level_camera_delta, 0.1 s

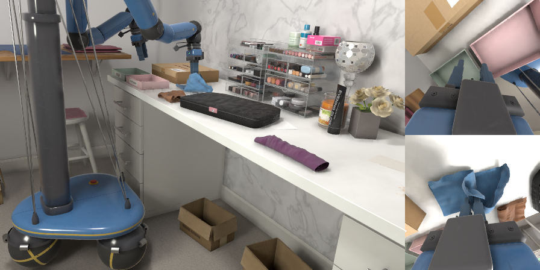R -22 302 1775, 7 98 -18, 37 -19 -91, 11. L -298 245 1936, 22 97 14, -21 18 -96, 40. Base. Camera 1126, 2 32 95, 100 -6 0

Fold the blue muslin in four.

R497506508498500500498 B500500500
